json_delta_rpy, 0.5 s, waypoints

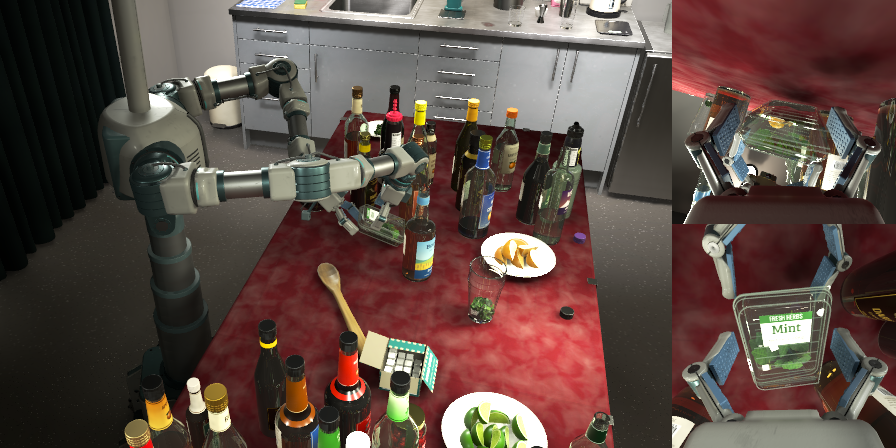R 579 -85 978, -34 21 -91, 31 94 10, 96. L 532 -73 945, 63 -40 -67, 34 91 -23, 92. Camera 215 -1507 1963, 14 81 -57, 98 -17 0

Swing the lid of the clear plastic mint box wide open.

{"right": {"position": {"x": -3.3, "y": 2.1, "z": -10.9}, "rotation": {"roll": 0.0, "pitch": -0.1, "yaw": -0.1}}, "left": {"position": {"x": -0.1, "y": -0.1, "z": 0.1}, "rotation": {"roll": 0.1, "pitch": -0.1, "yaw": 0.1}, "grip": 0.87}}
